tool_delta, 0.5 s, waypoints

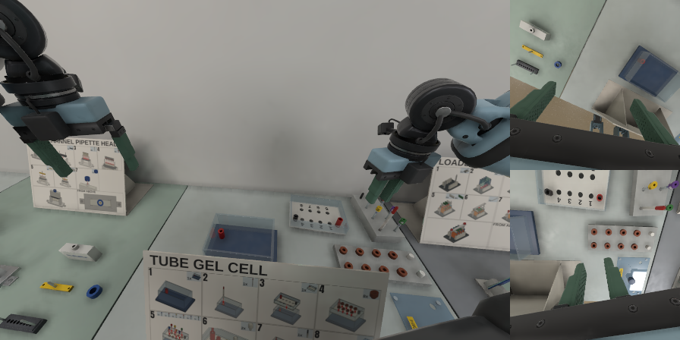R 289 288 280, 0 100 -1, 99 0 16, 28. L -302 191 267, 0 100 0, 99 0 17, 110. Base. Camera 1404, 0 60 80, 100 0 0

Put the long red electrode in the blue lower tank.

R543654589499501501500 L500500500 B500500500
